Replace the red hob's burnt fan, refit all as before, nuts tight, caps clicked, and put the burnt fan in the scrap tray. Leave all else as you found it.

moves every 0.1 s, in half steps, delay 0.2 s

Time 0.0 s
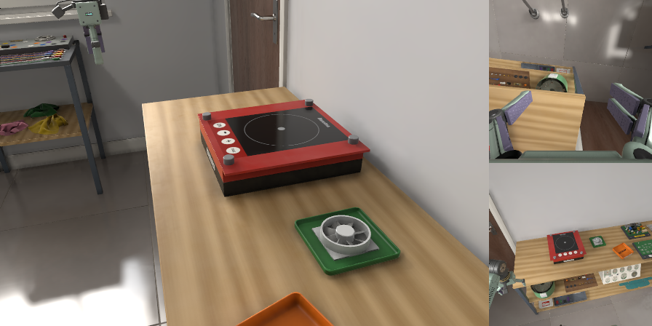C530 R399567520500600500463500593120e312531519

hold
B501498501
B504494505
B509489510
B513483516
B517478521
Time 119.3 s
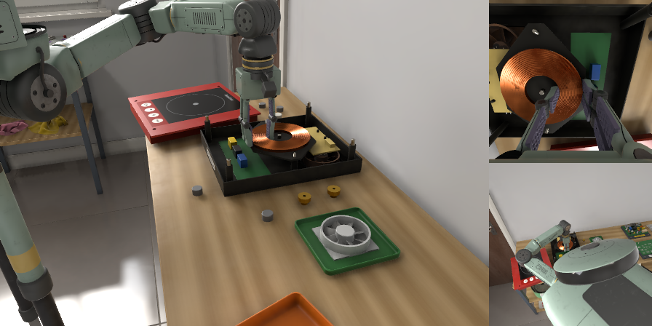C530 R506594449500600500404500473040e437541506

R454474577
R445488588
R443496592
R443498592502500500500
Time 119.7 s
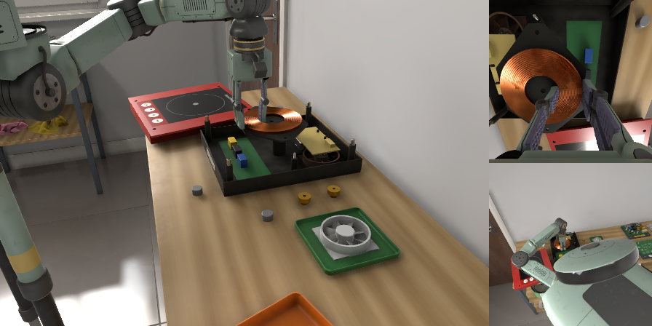C530 R501586458500600499404500473040e428538509

R443498592e405496517
R441500592e402482509
R443504590e406490505
R443512590
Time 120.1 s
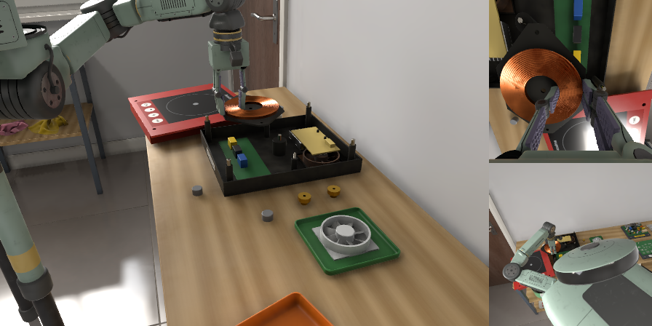C530 R489586477500600500404500473040e408540515

R445518590
R445520588
R454524573
R473532543
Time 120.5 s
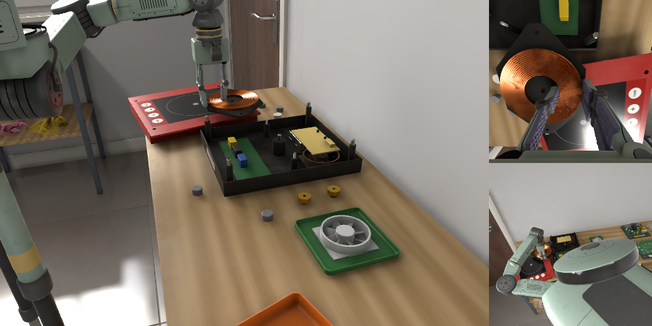C530 R477588496500600500404500473040e390541516

R489532520
R498522504
R500510500
hold
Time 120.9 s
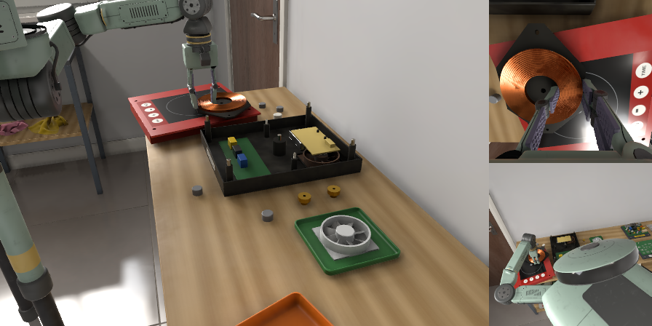C530 R470595506500600500404500473040e381545515

hold
R500498500
hold
R500500500500500500510
R500500500500500500509
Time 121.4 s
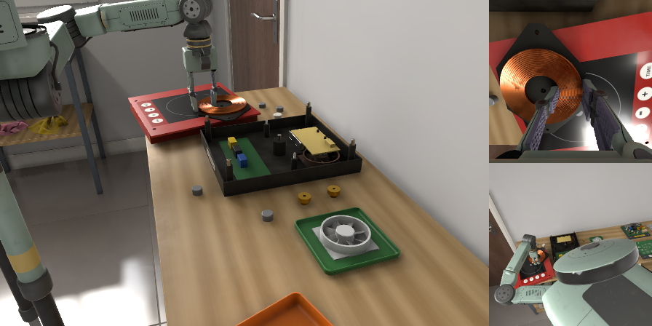C530 R470596506500600500404500473040e381546515

hold
hold
R500488498500500500503
R502468498
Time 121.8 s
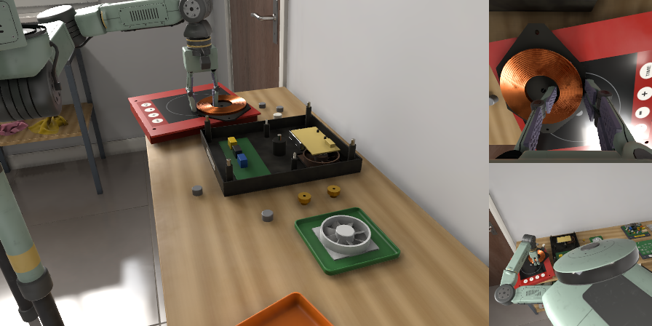C530 R470596506500600500404500473049e381546515

R520460485
R553474462
R580490440500500500471
R586496435
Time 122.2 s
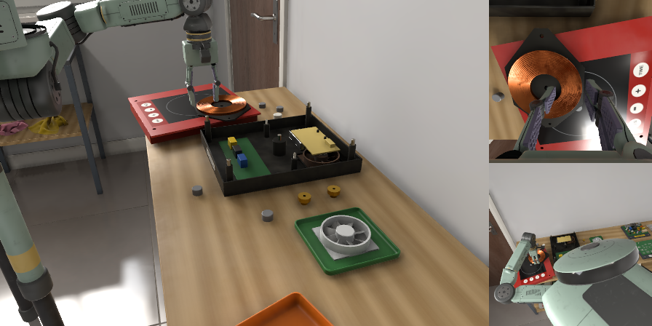C530 R471591505500600500404500473052e383543515

R586494435
R586494435
R586496435
R586496435
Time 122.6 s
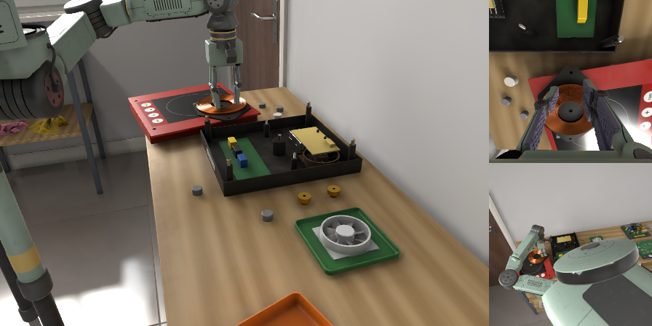C530 R489589492499600500404499473037e402540515

R586496435
R588496435
R586500437
R586504437
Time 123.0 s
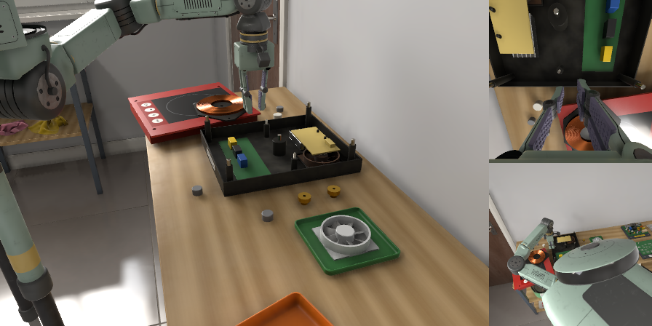C530 R507588479499600500404499473023e424538511

R586508435
R584512436
R584514436
R586518437
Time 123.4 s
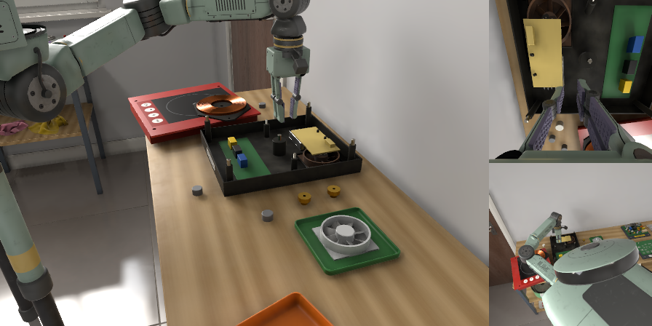C530 R525589465499600500404499473023e443537501

R574518444
R553518462
R531514479
R512508492
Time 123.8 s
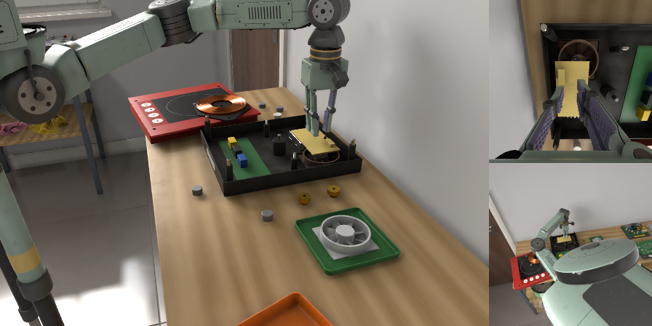C530 R542592452499600500404499473023e460539488

hold
hold
hold
hold
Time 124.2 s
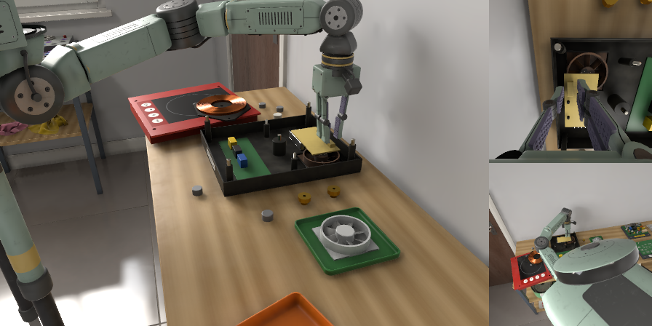C530 R546594449500600500404500473023e464541484

R502510500
R502520500
R500522500
R500514500
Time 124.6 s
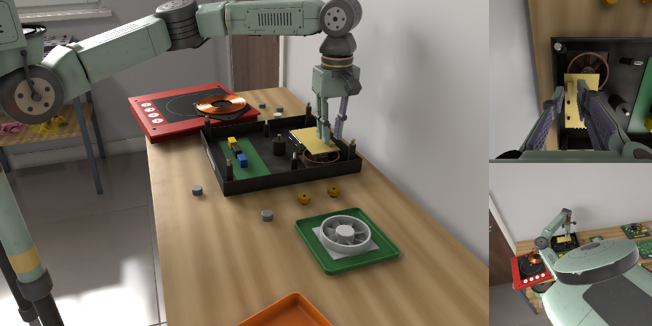C530 R547595449500600500404500473023e464541485

R500506500
hold
R500500500500500500484
hold
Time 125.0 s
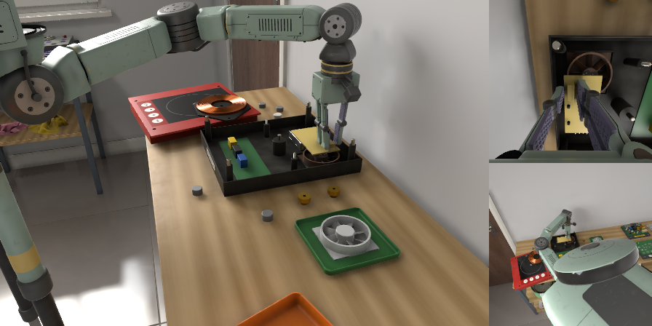C530 R547598449500600500404500473023e464542485

hold
hold
hold
hold
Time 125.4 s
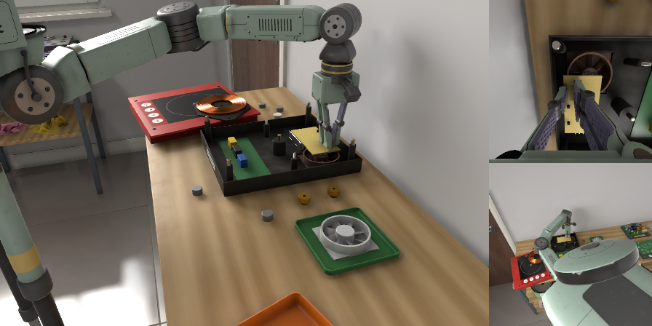C530 R547598449500600500404500473012e464542485

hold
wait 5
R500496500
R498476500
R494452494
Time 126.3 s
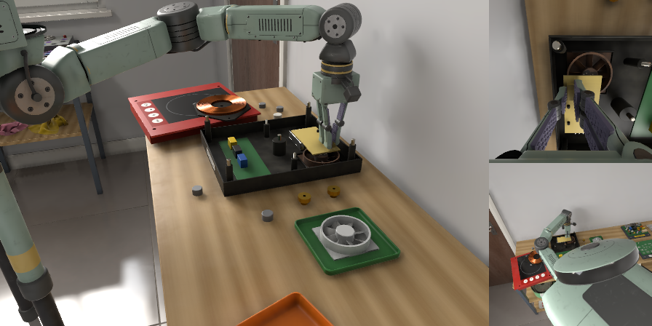C530 R547598449500600500404500473011e464542485

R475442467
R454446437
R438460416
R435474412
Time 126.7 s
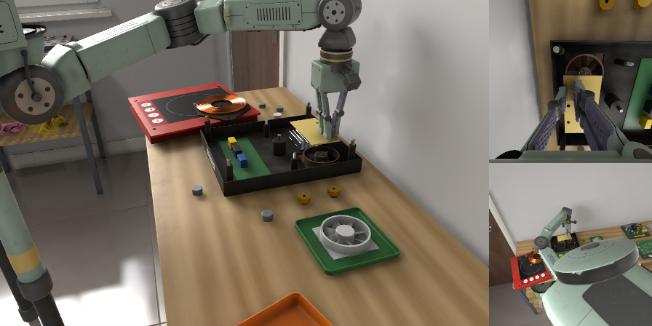C530 R545590447500600500404500473012e463538485

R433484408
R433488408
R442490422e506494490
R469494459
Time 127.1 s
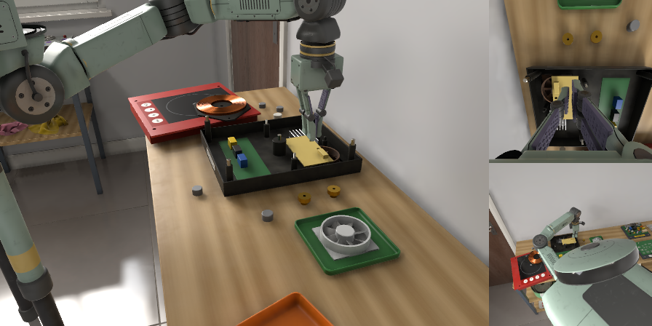C530 R532584429501600500404501473004e461533485

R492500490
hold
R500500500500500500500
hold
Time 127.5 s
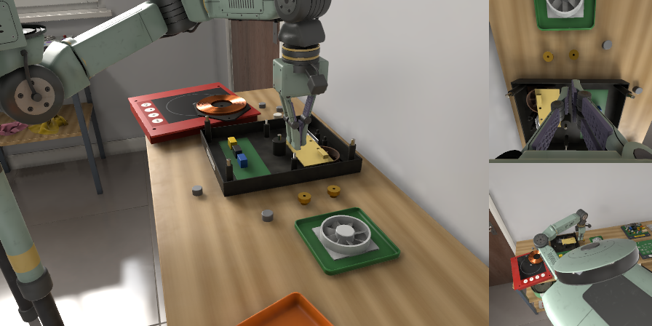C530 R524582419500600500404500473004e462532483

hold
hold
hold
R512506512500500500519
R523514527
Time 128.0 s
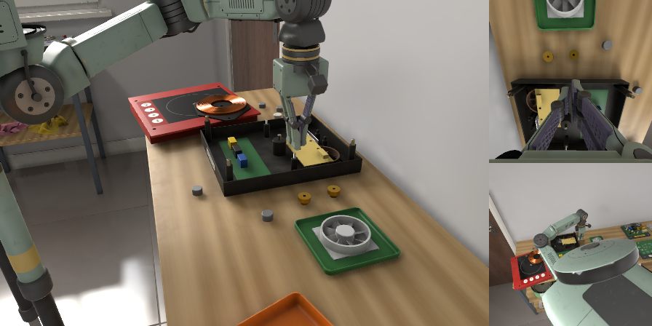C530 R524582419500600500404500473004e462532483

R539526545
R550534558500502500500
R554538562
R550538558
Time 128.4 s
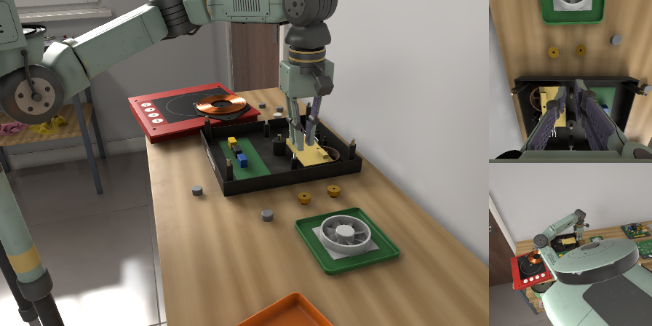C530 R527584422500600500404500473015e462534484

R541532545
R527524531
R514512514
hold
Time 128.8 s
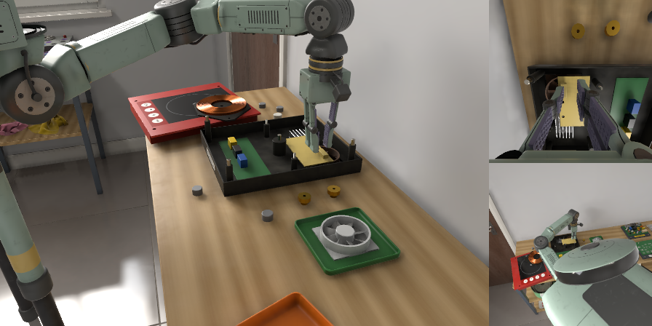C530 R539592436500600500404500474023e463539484

hold
hold
hold
R502510502
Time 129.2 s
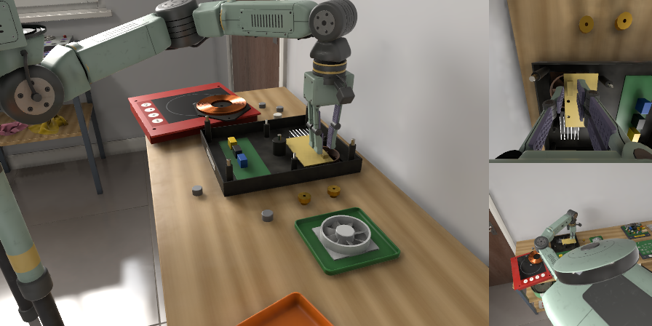C530 R540594437500600500403500474023e464540484

R502522502500498500500
R500524502
R500516500
hold
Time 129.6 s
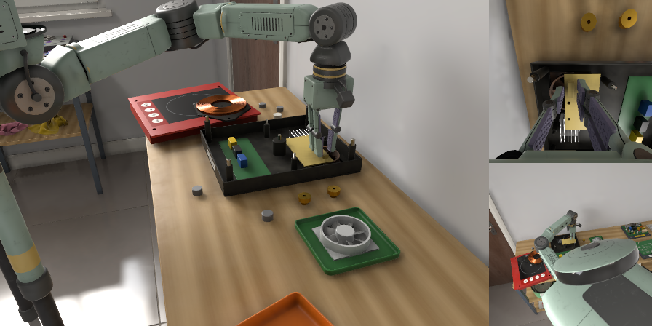C530 R541597438500600500404500473023e464541485

hold
R500500500500500500484
hold
hold
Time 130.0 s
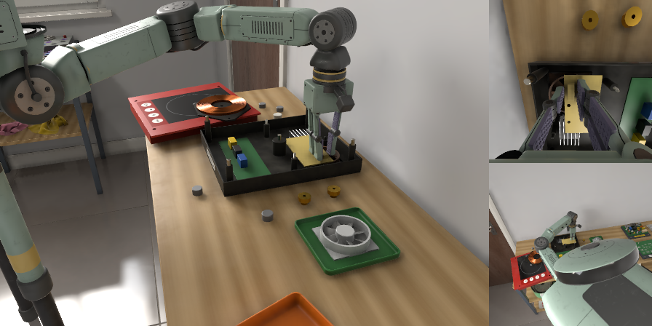C530 R541598438500600500404500473023e464542485

hold
hold
hold
hold
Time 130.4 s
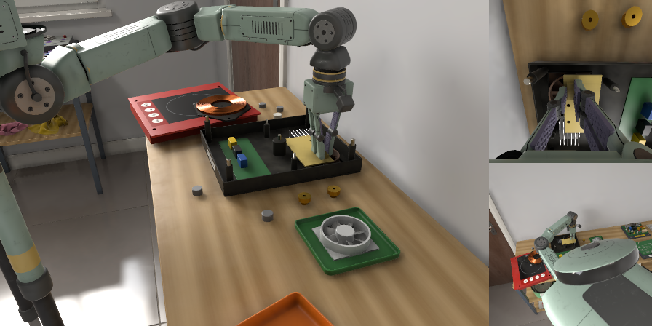C530 R541598438500600500404500473012e464542485

hold
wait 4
R500496500
R500476500
R496454494
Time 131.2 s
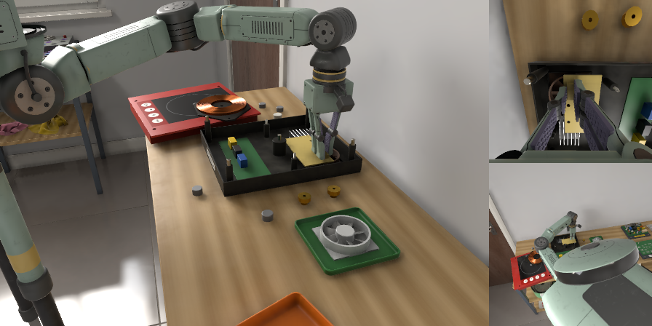C530 R541598438500600500404500473011e464542485

R477446471
R458450447
R440464426
R434478416
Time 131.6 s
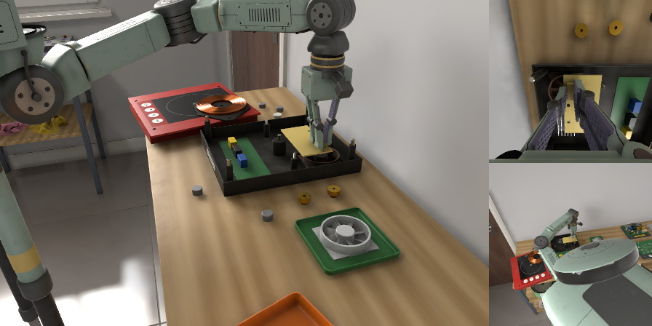C530 R538589434501600500404501473011e463538484

R431486410
R431488410
R431486412
R431488414
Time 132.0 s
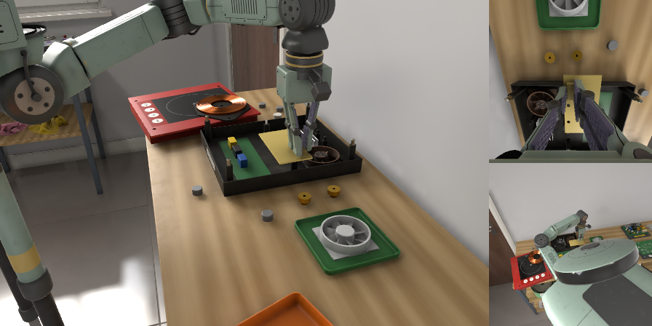C530 R524585416501600501404501473011e463533483

R429490410
R433496412
R438520420
R446548430
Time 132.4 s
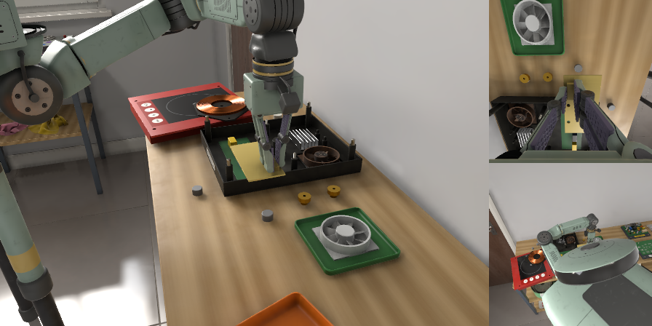C530 R509582398501600501404501473011e465529478

R456574445
R465584455
R477574471
R486556484
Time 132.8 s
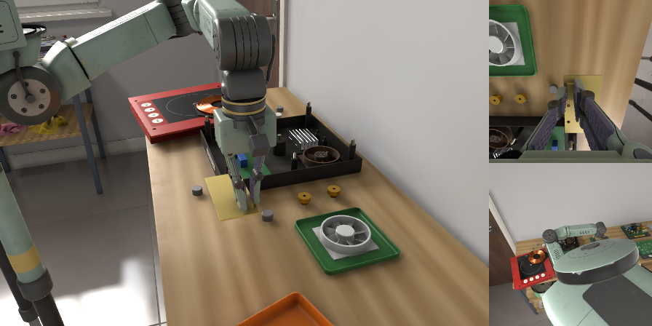C530 R499594384500600501404501473011e470530470

R494536494
R498518498
R500506500
hold
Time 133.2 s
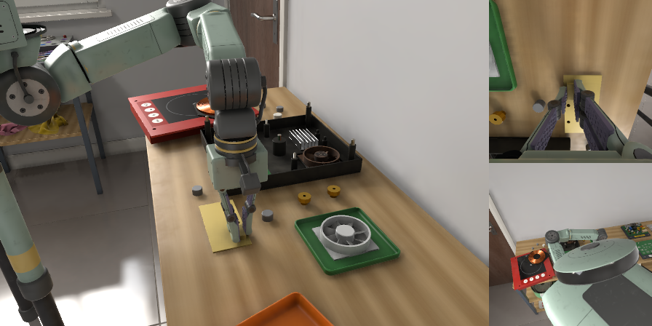C530 R496604381500600500404500473011e473535468

hold
R500500500
hold
R500500500500500500500
hold
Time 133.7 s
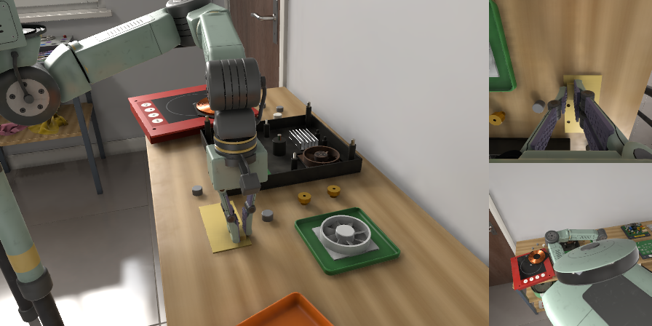C530 R496604381500600500404500473011e473535468

R500500500500500500510
R500500500500500500509
hold
hold
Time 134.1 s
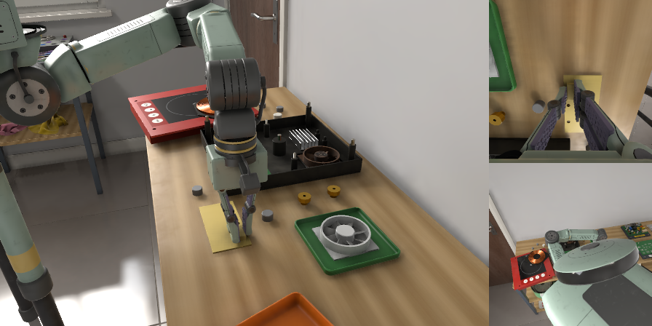C530 R496604381500600500404500473013e473535468

R500492500500500500503
R502474502
R510460512500502502540
R529456539502502502540
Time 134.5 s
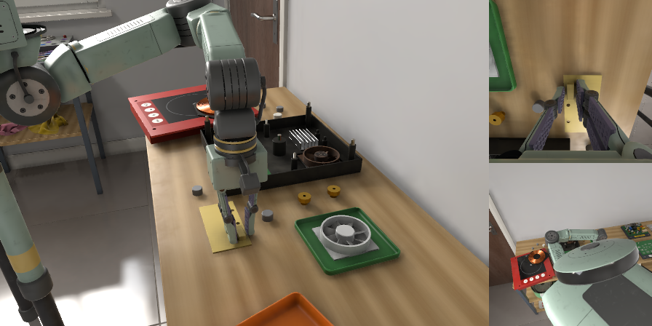C530 R496604381500600500404500473020e473535468

R548460563502500500540
R558470580500500500540
R562478584500500500540
R564482584500500500537
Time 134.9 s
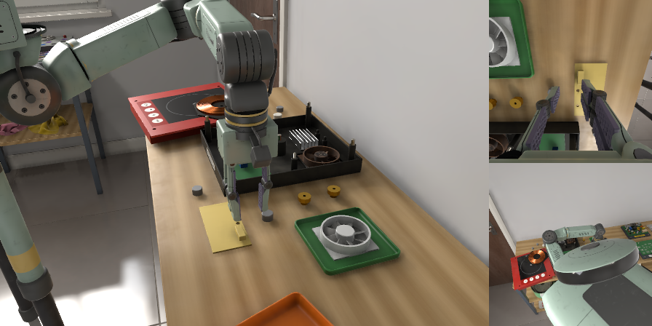C530 R502595388500600500404500473042e470532472

R562482582
R562482584
R561480586
R564482584
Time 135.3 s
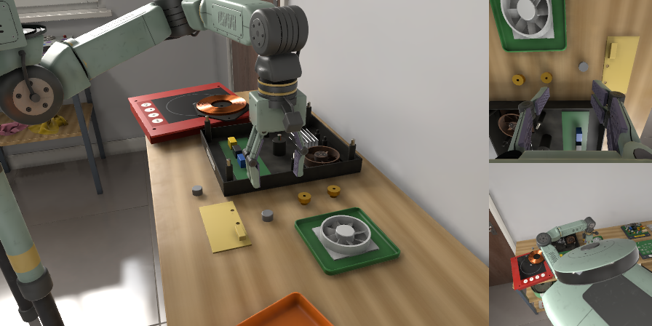C530 R514591405500600500404499474077e464533481

R563486586
R562494584
R560506582
R556524574
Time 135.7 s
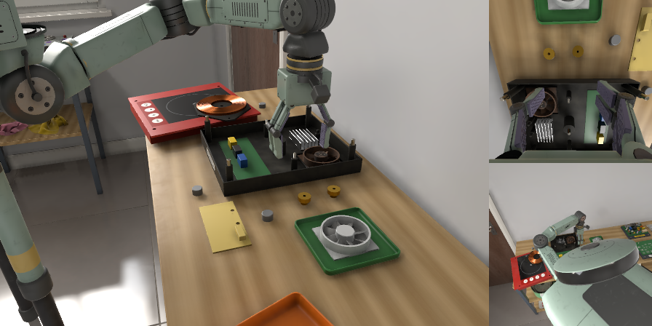C530 R528587423499600499404499474088e461533484

R546540559
R529548535
R512538514
R504522504
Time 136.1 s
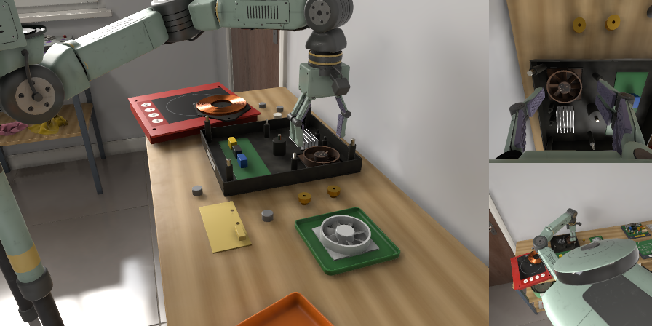C530 R539591439499600499404499474088e462537485

hold
hold
hold
hold
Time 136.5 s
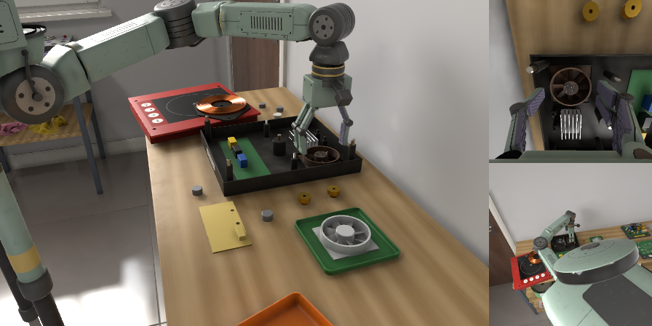C530 R540597441500600500404500474088e462540486

R500516500
R500532498
R500534498500498500500
R500524500
R500512500
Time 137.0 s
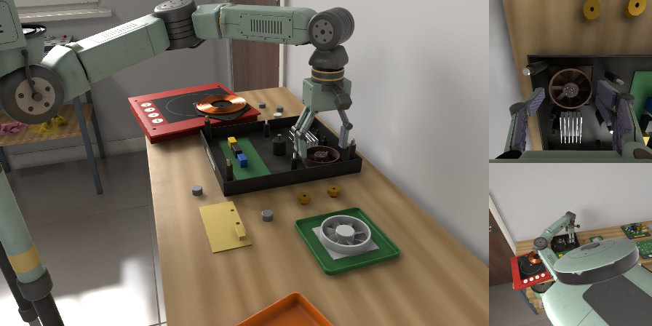C530 R540600441500600500404500474088e462541486

hold
hold
R498498500500500500486
hold
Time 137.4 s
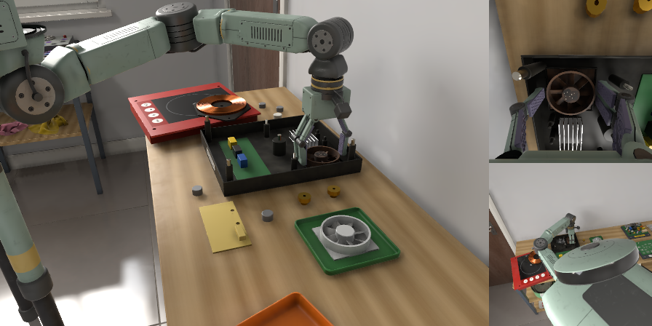C530 R541603441500600500404500473088e463543486

hold
hold
hold
hold
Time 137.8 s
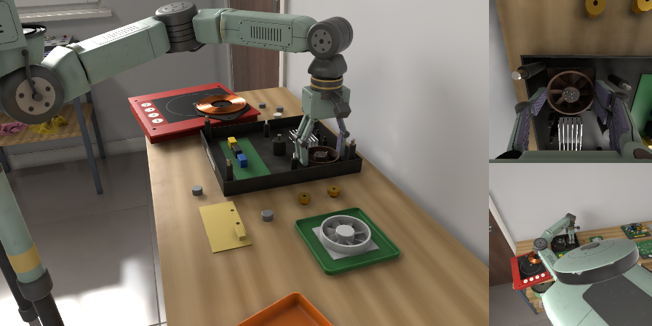C530 R540603441500600500404500473079e462543487

R502500500500500500494
hold
R500500500
hold
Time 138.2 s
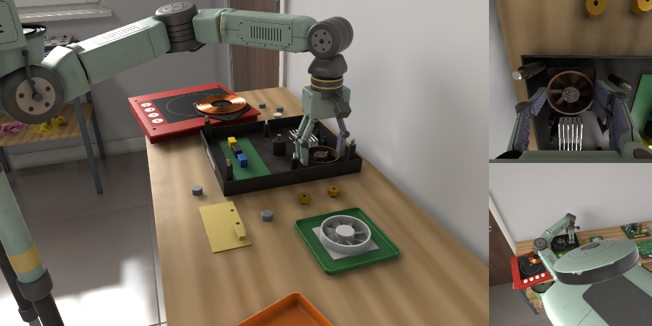C530 R540603441500600500404500473078e462543486

R500496500
R500476500
R500450500
R500420500
R498404494
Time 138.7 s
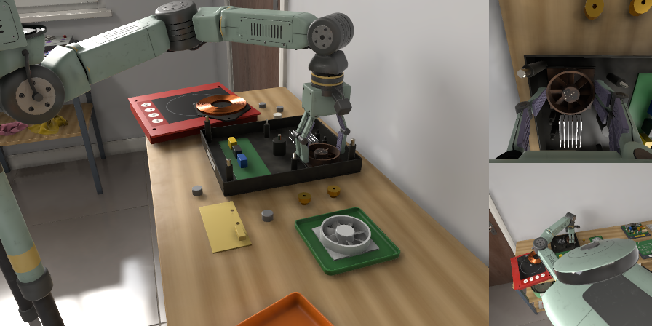C530 R540599441500600500404500473078e462542486

R491424464500498500500
R484460429500496500500
R479492403502494500500
R475506393500492500500
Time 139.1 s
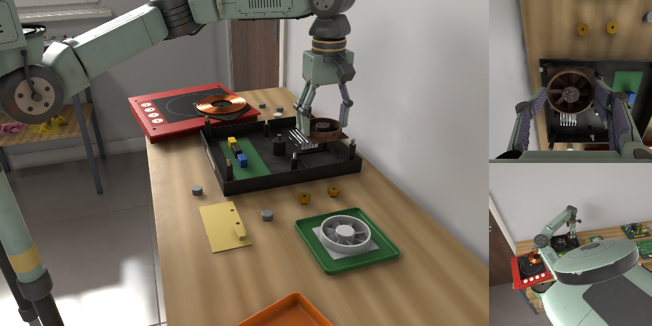C530 R539583436500600500404500472078e462534484

R473512387498492500500
R473512389498492500500
R473512389500492500500
R473512389500492500500
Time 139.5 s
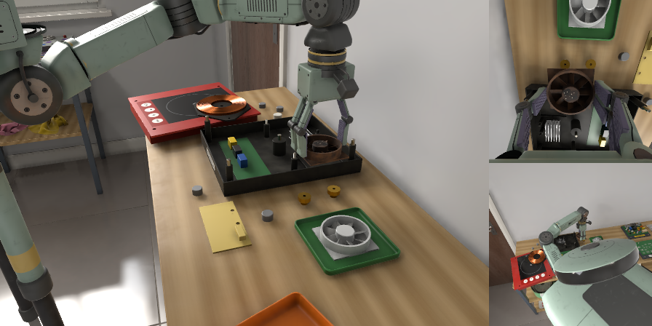C530 R534584414501600500406500467078e467532476

R475512389500492500500
R475512389498492500500
R473512389498492500500
R473512389498490500500
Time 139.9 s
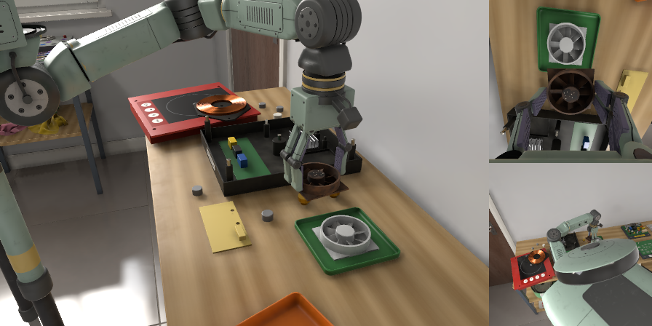C530 R529587391500600501408501461078e474531464

R473510391500490500500
R473510389500492500500
R473512387500492500500
R475512389498492500500
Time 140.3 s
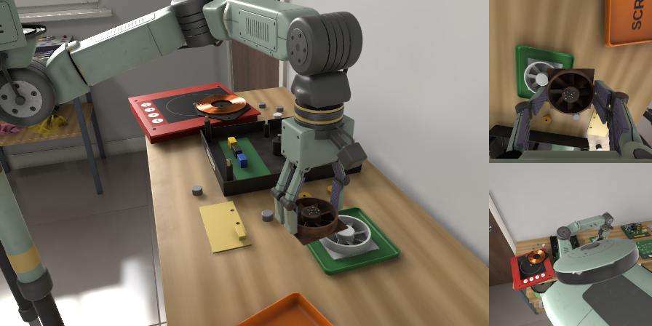C530 R523589368500600501411500455078e480531449

R473512387498492500500
R475512391498492500500
R473512389500492500500
R477510397500492498500
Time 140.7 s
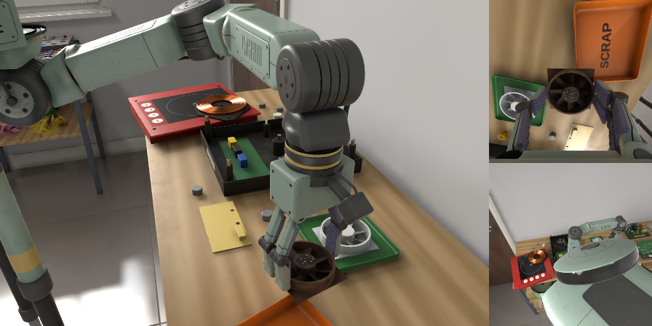C530 R518592344500600500414500450078e483533430

R480508417498494498500
R486506440498496498500
R493504468
hold
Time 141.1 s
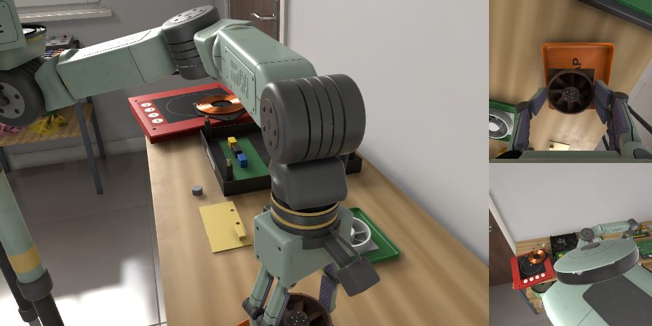C530 R513594325500600500416500445078e482535410

hold
hold
hold
R498512500
